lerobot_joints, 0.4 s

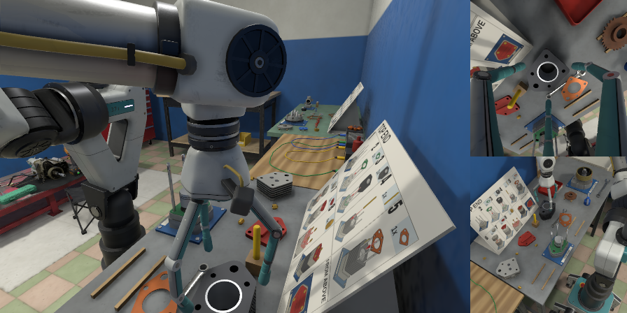R joints 134 53 -124 108 -70 82 32, 482 -217 102, 0 -1 -100, -96 -26 1, 111, tips 0 -62 199, 54 31 199, -54 31 199. Torso joints 260. Camera 611 -451 392, -37 86 -36, 92 39 -2
{"j1.pos": 134.4, "j2.pos": 53.0, "j3.pos": -123.7, "j4.pos": 108.2, "j5.pos": -70.4, "j6.pos": 82.1, "j7.pos": 31.9, "grip.pos": 64, "thumb_x.pos": 0.0, "thumb_y.pos": -62.2, "thumb_z.pos": 199.4, "index_x.pos": 53.5, "index_y.pos": 31.1, "index_z.pos": 199.4, "middle_x.pos": -53.9, "middle_y.pos": 30.7, "middle_z.pos": 199.2, "t1.pos": 260.1}

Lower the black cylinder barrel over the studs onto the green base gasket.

{"j1.pos": 129.3, "j2.pos": 53.9, "j3.pos": -123.1, "j4.pos": 109.5, "j5.pos": -74.6, "j6.pos": 79.2, "j7.pos": 33.3, "grip.pos": 64, "thumb_x.pos": 0.0, "thumb_y.pos": -61.8, "thumb_z.pos": 199.3, "index_x.pos": 53.9, "index_y.pos": 31.2, "index_z.pos": 199.3, "middle_x.pos": -54.2, "middle_y.pos": 30.7, "middle_z.pos": 199.2, "t1.pos": 259.4}
